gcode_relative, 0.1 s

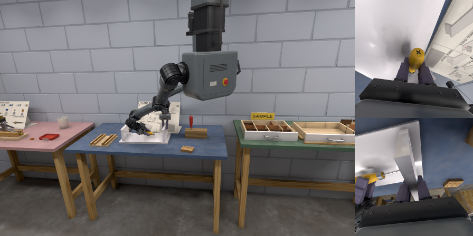R 474 73 105, -34 26 -91, -62 -78 1, 22. L 559 194 60, 13 -75 -64, 52 -50 69, 26. Base. Camera -987 847 748, 81 -50 -32, -54 -84 -4

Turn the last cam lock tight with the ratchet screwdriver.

T1 G91 G1 X0.0 Y0.0 Z0.0 A0.0 B0.0 C0.0 S0.1
T2 G91 G1 X0.8 Y-0.7 Z0.7 A4.7 B5.8 C1.0 S0.0
